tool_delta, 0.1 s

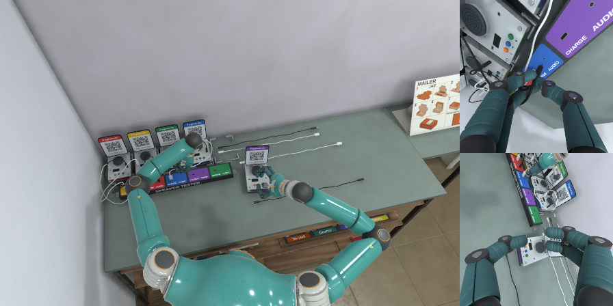R 102 1144 704, -62 55 56, 11 -64 76, 25, tips 0 -21 129, 12 20 131, -12 20 131. L -252 1271 847, -38 92 2, 66 29 -69, 0, tips 0 6 145, 12 -8 147, -12 -1 145. Base. Camera 1388, -1 80 59, 100 1 0

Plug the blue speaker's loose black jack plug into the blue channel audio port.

R500500500500500500501t500500500i500500500m500500500 L504502508502497500500t500491496i500509496m500504498
